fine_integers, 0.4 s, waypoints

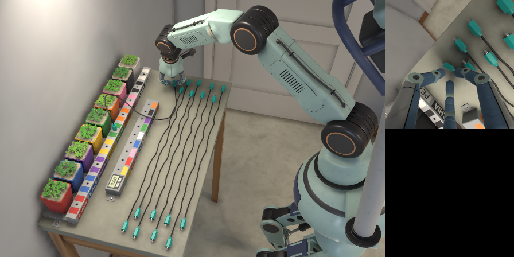R 565 -310 890, 7 -29 -95, -26 92 -30, 21, tips 0 -18 146, 16 10 147, -16 9 146. Base. Camera 214 810 1909, 16 -65 -74, -97 -23 0
56465,-30996,89037,-4156,30454,-4697,2084,0,-1850,14642,1599,957,14680,-1562,919,14650,0,0,0

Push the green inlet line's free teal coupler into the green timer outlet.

56219,-31975,86916,-5232,30243,-4443,2083,0,-1870,14664,1585,1014,14699,-1551,892,14586,-1,0,-1
